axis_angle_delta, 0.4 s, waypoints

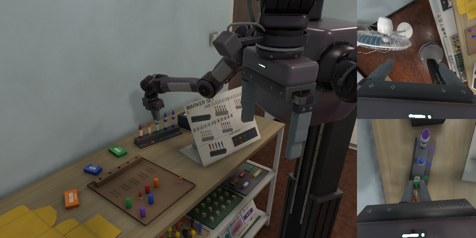R 283 -733 924, -18 -11 -98, -50 86 -1, 14. L 396 348 1415, 0 0 -100, 0 -100 0, 110. Base. Camera 670 701 1647, -30 -84 -44, -94 34 -1

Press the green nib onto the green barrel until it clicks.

right position: 0.0 0.0 0.4; rotation: 1.00 -0.09 0.02 0.7; gripper: 0.0
left position: 0.1 -0.3 0.1; rotation: 0.91 0.42 0.04 0.2
base: 0.0 0.0 0.0
